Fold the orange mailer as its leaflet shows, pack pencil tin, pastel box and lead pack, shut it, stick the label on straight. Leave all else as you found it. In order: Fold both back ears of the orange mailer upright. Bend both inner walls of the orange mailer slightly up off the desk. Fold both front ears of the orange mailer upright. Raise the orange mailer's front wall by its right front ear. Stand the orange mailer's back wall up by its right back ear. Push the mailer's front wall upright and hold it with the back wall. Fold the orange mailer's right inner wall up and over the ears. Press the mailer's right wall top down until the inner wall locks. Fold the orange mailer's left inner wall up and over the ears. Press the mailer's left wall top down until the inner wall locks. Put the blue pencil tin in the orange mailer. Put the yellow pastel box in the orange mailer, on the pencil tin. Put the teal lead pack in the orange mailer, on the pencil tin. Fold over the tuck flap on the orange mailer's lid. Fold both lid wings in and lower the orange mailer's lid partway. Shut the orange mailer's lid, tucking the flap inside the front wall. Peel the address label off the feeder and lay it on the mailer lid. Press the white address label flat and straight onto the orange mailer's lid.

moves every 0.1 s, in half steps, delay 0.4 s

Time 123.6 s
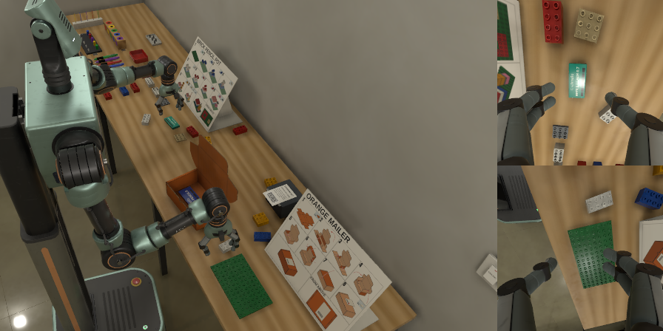C544 R496814476507600502594493533068t500457645i512542647m488542647e421780448 L428827680500600500418500442075t500547646i512455646m488455647e373753624

hold
L498514498t500495500i500505500m500505500
L500534500
L500550502t500495500i500505500m500505500
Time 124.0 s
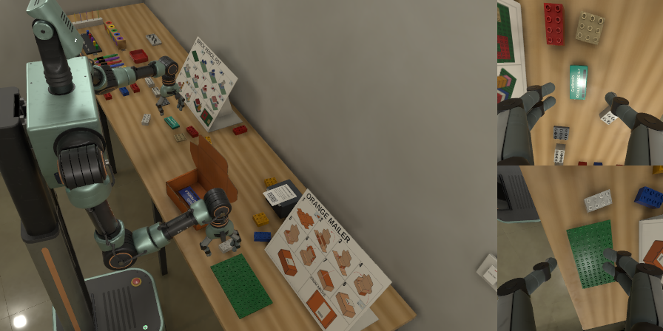C544 R497814476507600502594493533068t500457645i512542647m488542647e422780448 L429827679500600500418500442075t500547646i512455646m488455647e374753624

L498556504t500495500i500505500m500505500
L498550502t500499500i500501500m500501500
L498540500t500495500i500504500m500504500
L498530498502498500500t500498500i500502500m500502500
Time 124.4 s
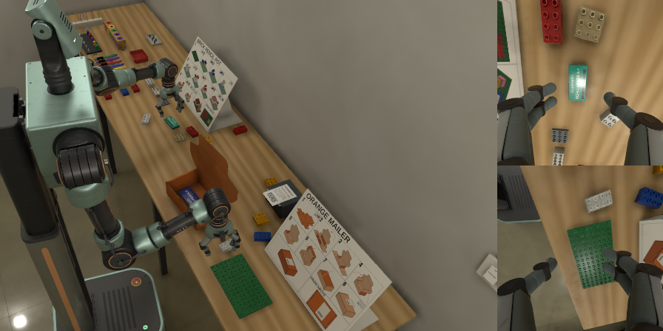C544 R496814476507600502594493533068t500457645i512542647m488542647e422780448 L428830680500600500418500442068t500543646i512458646m488458647e376754623

L498518498t500493499i500505499m500505499
L500508496t500499500i500501500m500501500
Lt500501500
hold
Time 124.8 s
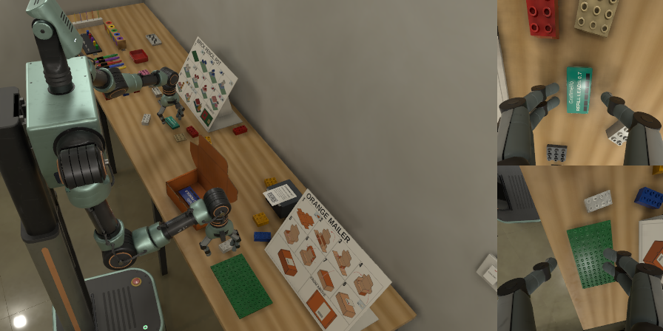C544 R496814476507600502594493533068t500457645i512542647m488542647e422780448 L428842681500600499418500442061t500540646i512462646m488461647e385754621

hold
hold
hold
L498496498
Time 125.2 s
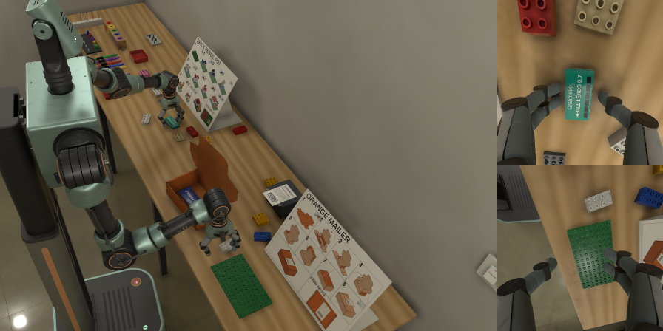C544 R496814476507600502594493533068t500457645i512542647m488542647e422780448 L429845681500600500419500441056t500537645i512464646m488464647e387754621

hold
L498496498
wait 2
Lt500496500i500504500m500504500
Lt500488500i500512500m500512500
Lt500488500i500512500m500512500
Li500507500m500508500
Lt500496499m500503499
Lt500493498i500505499m500505499
